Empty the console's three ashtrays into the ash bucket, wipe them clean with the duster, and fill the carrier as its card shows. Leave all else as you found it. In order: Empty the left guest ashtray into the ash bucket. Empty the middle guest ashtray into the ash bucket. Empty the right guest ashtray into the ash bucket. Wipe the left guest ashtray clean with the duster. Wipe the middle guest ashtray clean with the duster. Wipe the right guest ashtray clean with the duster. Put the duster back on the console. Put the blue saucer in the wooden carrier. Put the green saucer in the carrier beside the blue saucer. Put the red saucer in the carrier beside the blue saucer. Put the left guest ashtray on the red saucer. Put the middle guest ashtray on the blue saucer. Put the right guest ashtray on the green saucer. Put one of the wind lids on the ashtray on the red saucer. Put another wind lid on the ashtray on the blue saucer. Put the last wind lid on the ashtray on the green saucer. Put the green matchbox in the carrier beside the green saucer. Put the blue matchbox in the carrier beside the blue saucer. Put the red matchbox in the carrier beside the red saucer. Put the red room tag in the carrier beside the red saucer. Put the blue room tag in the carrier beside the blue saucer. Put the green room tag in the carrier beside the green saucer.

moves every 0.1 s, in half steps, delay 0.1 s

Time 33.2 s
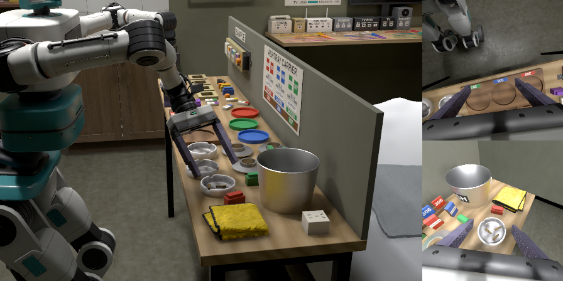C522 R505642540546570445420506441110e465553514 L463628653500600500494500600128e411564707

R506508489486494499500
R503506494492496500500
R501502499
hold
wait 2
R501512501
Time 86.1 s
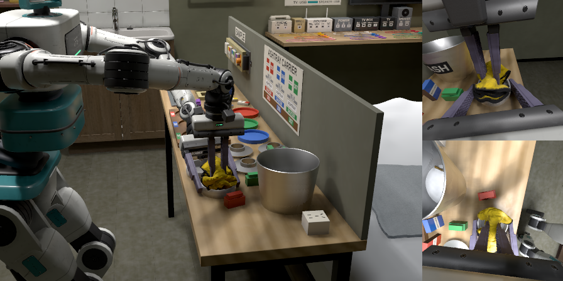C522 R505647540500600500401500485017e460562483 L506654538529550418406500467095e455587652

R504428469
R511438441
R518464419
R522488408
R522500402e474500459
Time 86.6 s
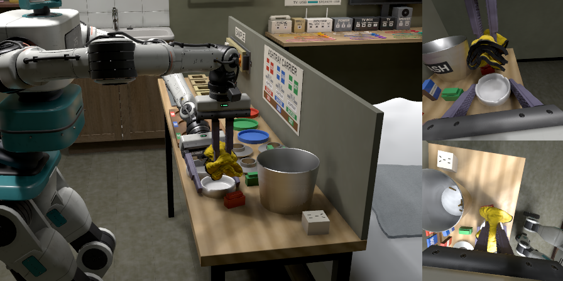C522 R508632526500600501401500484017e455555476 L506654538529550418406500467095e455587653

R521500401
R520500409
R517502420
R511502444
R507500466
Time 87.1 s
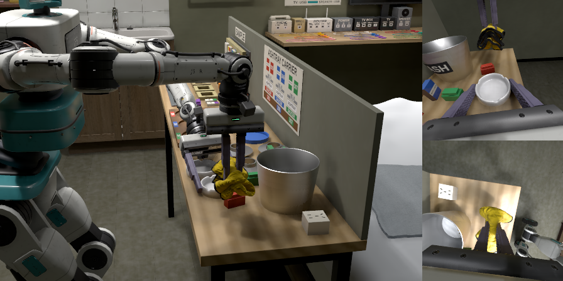C522 R514633502500600501401500485017e448557466 L506654538529550418406500467095e455587653

R505498485
hold
hold
hold
R499500501500500500500
R500502500 L500500500501500499515
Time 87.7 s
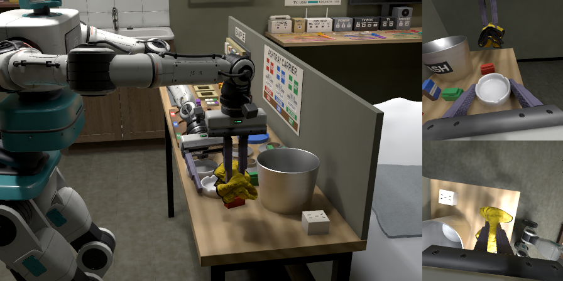C522 R514632499500600500401500485017e447557465 L506654538529550418406500467095e455587653

R501512499
R502528496 L500498500
R502552490e504514502 L500490500
R502568487 L500476500
R503566489 L500454503501500501500
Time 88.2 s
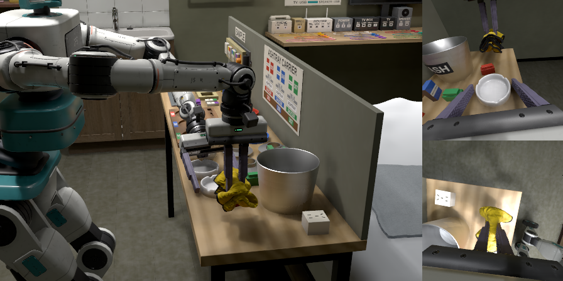C522 R515639498500600500401500485017e448559465 L506653538529550418406501467110e455585652

R502558490 L500436508504500502500
R499542496 L496438528515500505500
R499528499 L490452549525500510500
R500514500 L489466559529500511500
L489482559528500510500
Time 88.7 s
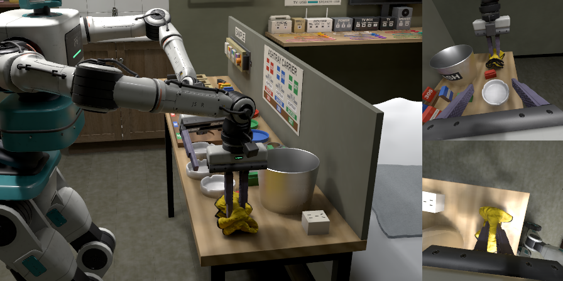C522 R515653496500600500401500485017e449565465 L505639544527559424406500467110e457560652

L491496543519500507500
L496506525512500505500
L499506511
hold
hold
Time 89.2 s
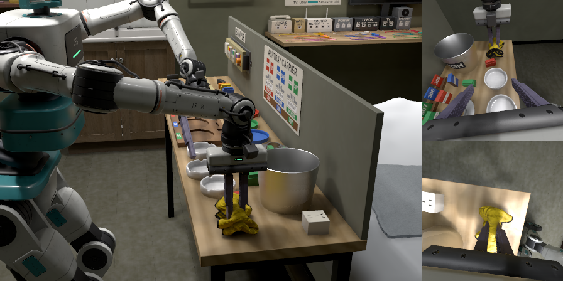C522 R515653496500600500401500485017e449566465 L503637554524572435406500466110e454546651

R500502500500500500540 L502502511503504500460
R500500500500500500540 L506504527507506502460
R500490500499500501540 L513504553514510501460
R500476500500500500540 L517506576520514501500
R500454500500500500529 L522506596525516501460
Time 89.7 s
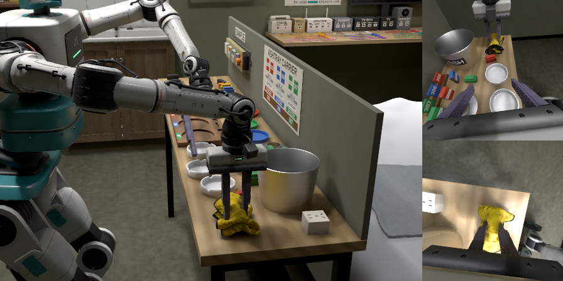C522 R515652496500600500401500485041e449565466 L504638561520576438404502471097e454548655

R500432500e493470495 L523510606530518503460
R501418501e492462497 L523508609531520502460
R500418500e493464498 L524508610531520502460
R499434499 L525506612531520502460
R500456500 L524506610531520502479
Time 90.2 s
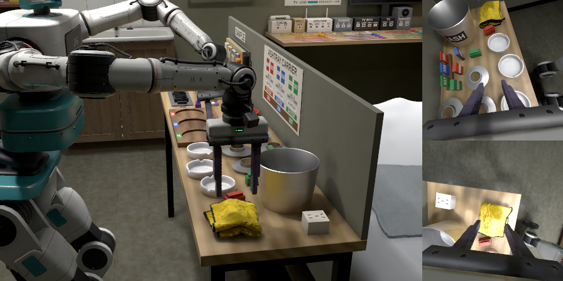C522 R515634496500600500401500485070e447558464 L511640589510590458401506489040e452548662

R500480500 L524508610532520503500e503512500
R500496500 L525508612532520503500e504522502
L525508612531520502500e506518497
L527508610530518503500e505514490
R500502500 L523516597525516501500e509522492
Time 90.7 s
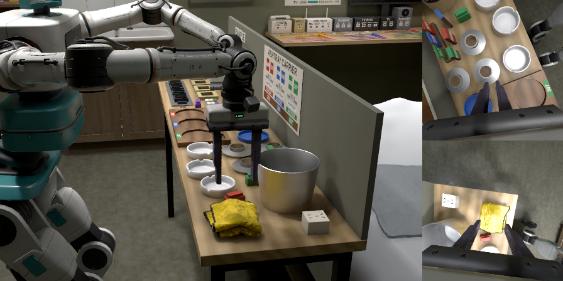C522 R515628496500600500401500485070e447555464 L518641620502599485401504510019e452552663

L520526579521512500500e507532499
L513530550513508499500
L506526524506502500500
L501516507
hold
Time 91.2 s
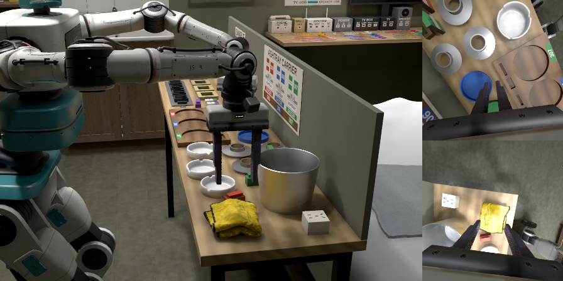C522 R515628496500600500401500485070e447555464 L522648639500600500402500520019e454559662

L501500499
hold
hold
hold
L506506503
L508512506
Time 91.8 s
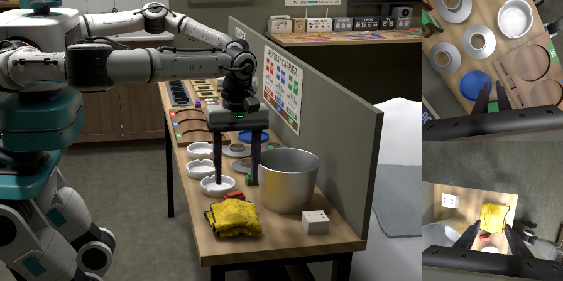C522 R515628496500600500401500485070e447555464 L522648639500600500402500520019e454559662

L510522508
L508530506
L506528503
L503520500
L500510500
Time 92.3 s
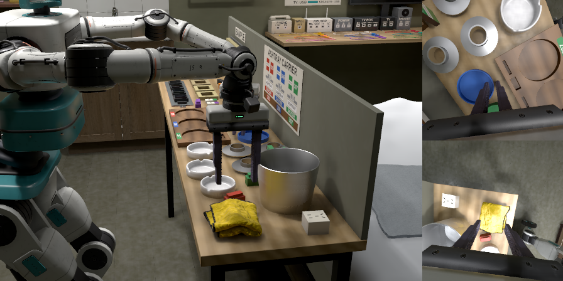C522 R515629496500600500401500485070e447555464 L524655640500600500402500520019e455564659

hold
hold
L501498501500500500481
hold
hold
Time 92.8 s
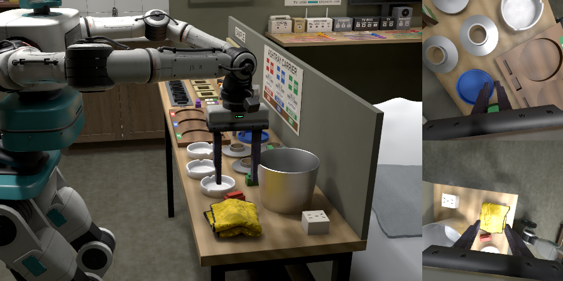C522 R515628496500600500401500485070e447555464 L524655640500600500402500520019e455565659

hold
hold
hold
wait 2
L500490500
L496476501
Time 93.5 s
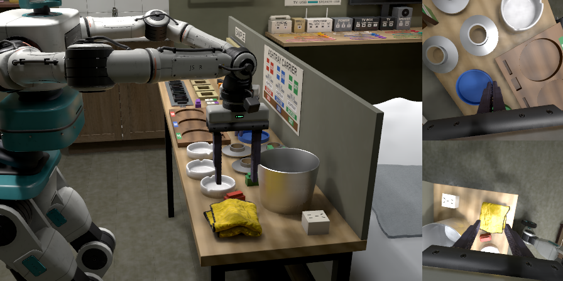C522 R515628496500600500401500485070e447555464 L524655640500600500402500520003e455565659

L480460507500494500500
L460454515500488503500
L432466523500482506500
L412482531498476507500e452468581
L403490536498472507500e445476582
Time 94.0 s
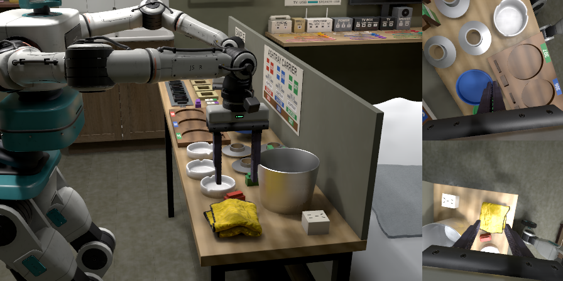C522 R515629496500600500401500485070e447555464 L515646643499600500401499512003e450555669

L402492535498470510500e442482574
L401492533498472510500e441498572
L402492535500472508500e436502569
L406492533500472508500e432500562
L411494532500474508500e436518555
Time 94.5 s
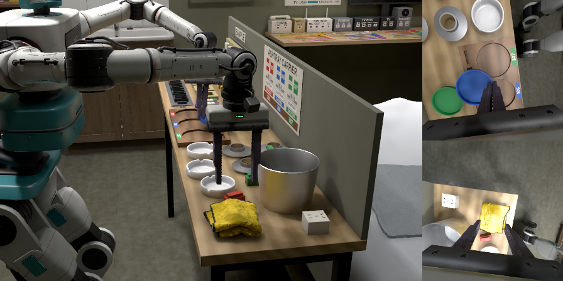C522 R515628496500600500401500485070e447556464 L489644653493600498401493485003e433551691

L429498526501480507500
L449504519500486506500
L474510510
L490514504
L499514501
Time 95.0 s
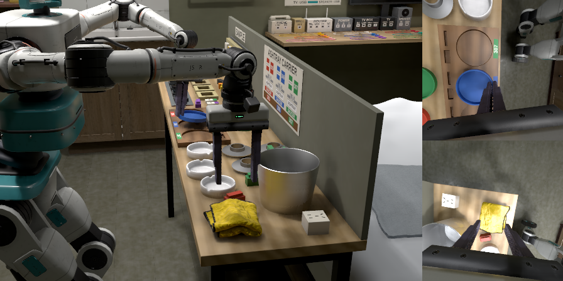C522 R515628496500600500401500485070e447556464 L472644659489599496406488469003e420555701

L500512500
L500508500
hold
hold
hold
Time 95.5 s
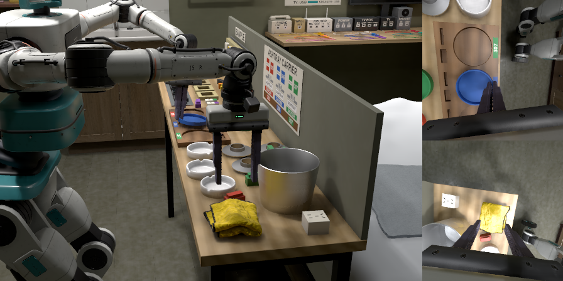C522 R515628496500600500401500485070e447556464 L471647659488599496406488469003e420556701

hold
L504500504
L507502507
L504506504
L501508501
L500510500503500500500
L500510500
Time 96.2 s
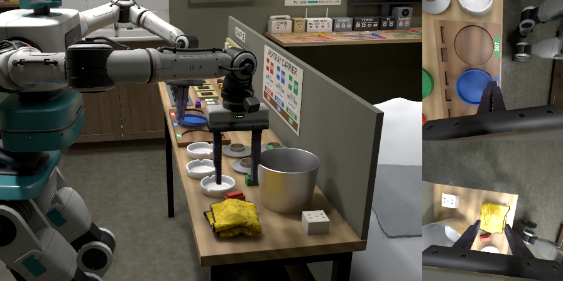C522 R515628496500600500401500485070e447556464 L472648660488599496406488469003e421556701

L501508501500500500500
L503504503499500499500
L501506501502500493500
L500512500505500488500
L500514500504500486500e484518512
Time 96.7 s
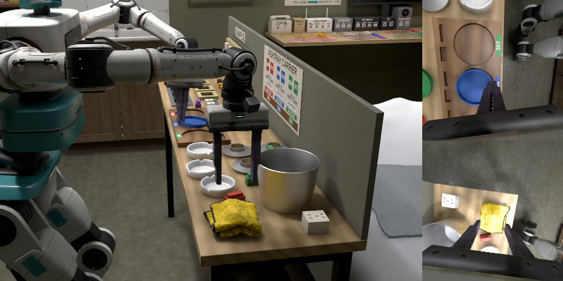C522 R515628496500600500401500485070e447556464 L473650660491600497405490469003e421557701

L500514500504500486500e478518514
Le490512507
hold
L500502500
hold
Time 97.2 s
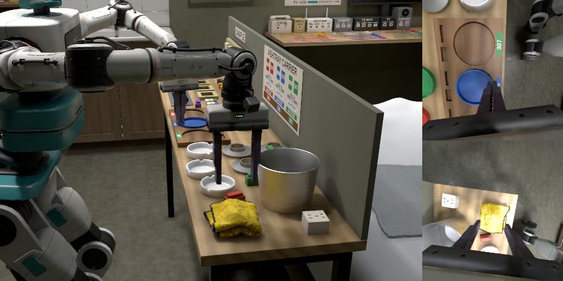C522 R515628496500600500401500485070e447555464 L473652660500600500405500469003e417560704

L500502500500500500510
hold
hold
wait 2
L497502500500500500500
L497500500
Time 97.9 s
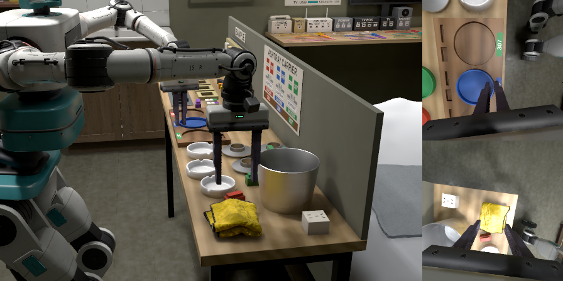C522 R515629496500600500401500485070e447555464 L473652660500600500405500469013e417560704

L497492500
L503482500500500500506
L523472498500496500500
L544472501500492500500
L569482502500490500500
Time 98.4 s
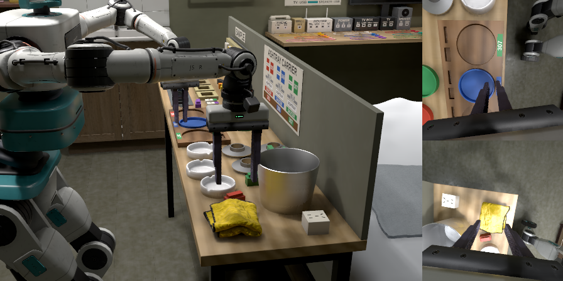C522 R515628496500600500401500485070e447555464 L474649660500600500405500468019e418559703

L586494503500486500500e557490462
L595500503500484500500
L598500504501484499500
L595500503501484499500
L592500503500484497500
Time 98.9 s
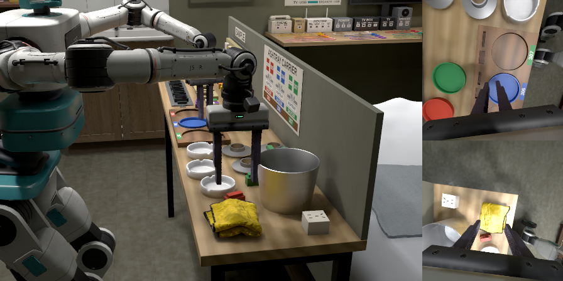C522 R515628496500600500401500485070e447556464 L497647661499600500410499455019e433558692

L583502503500486497500
L569502502501488499500
L547506501
L525512501500498497500
L510510502
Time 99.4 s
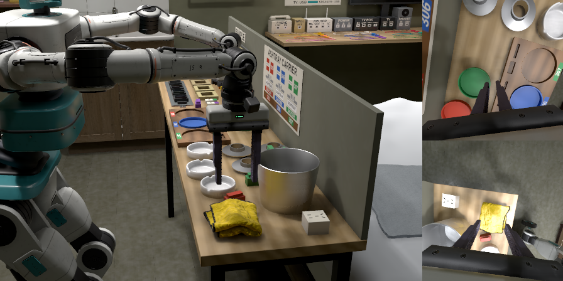C522 R515629496500600500401500485070e447555464 L518647661499600500416499445019e447563677

hold
hold
L500500503
hold
hold
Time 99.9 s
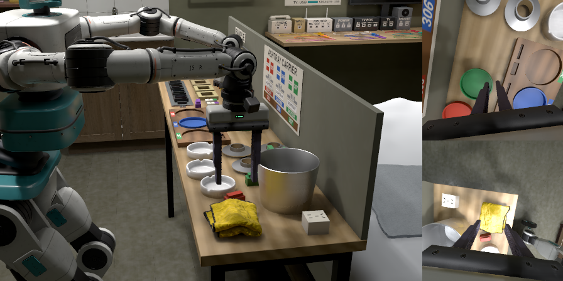C522 R515628496500600500401500485070e447556464 L519648661500600500416500445019e447564676

hold
L500506500
L501514501
L503524503
L504530502
L503526500
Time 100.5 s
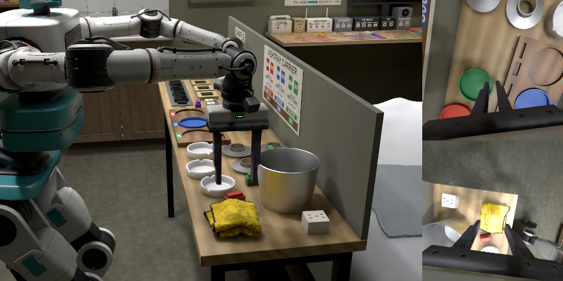C522 R515629496500600500401500485070e447556464 L519652662500600500416500445019e447565676

L501518501
L500510500
hold
hold
L500498500500500500481
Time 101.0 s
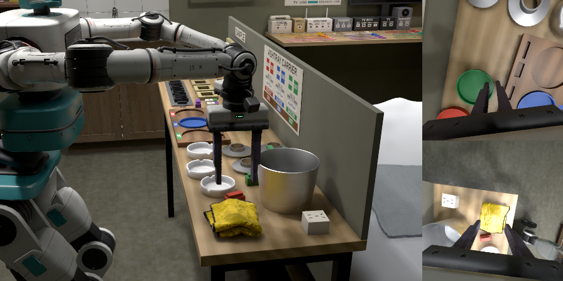C522 R515628496500600500401500485070e447556464 L519656662500600500416500445019e448568675

hold
hold
hold
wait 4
L500488500
L494472497
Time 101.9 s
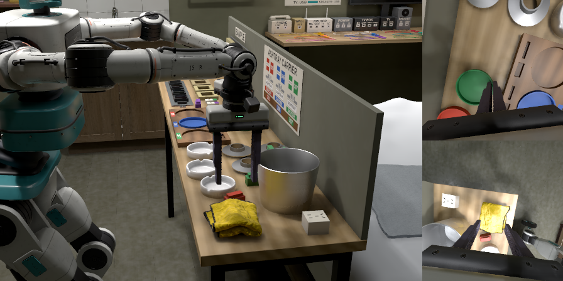C522 R515628496500600500401500485070e447556464 L519656662500600500416500445004e448568675

L475458485500508503500
L453456469500516506500e479460527
L432466454498524507500e471460534
L414482443497530508500
L407490439497532508500
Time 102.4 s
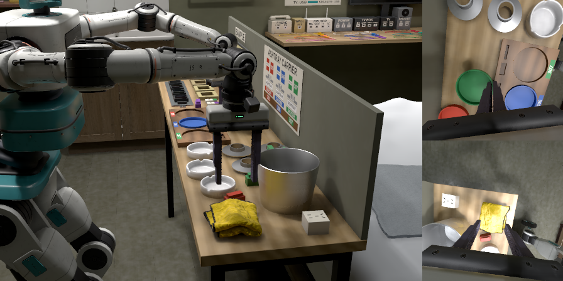C522 R515629496500600500401500485070e447556464 L510646655498600500411498455004e443560681

L407492439497532508500
L408492440498532510500
L410492442497532511500
L425494449497528508500e494486503
L441498462497520506500e497488500
